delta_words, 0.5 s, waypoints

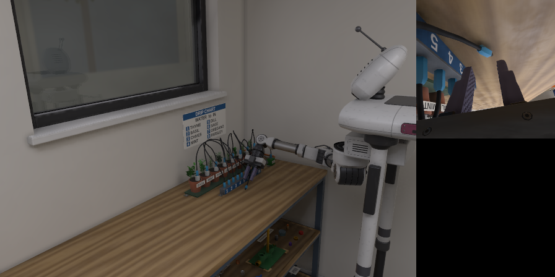R 198 745 1743, -40 77 -50, 79 1 -62, 30. Base. Camera 1660, -1 28 96, 100 3 0

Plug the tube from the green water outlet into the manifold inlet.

R left 13 down 37 near 16 tipaway 4 cw 4 tipright 3 open 3 B500500500
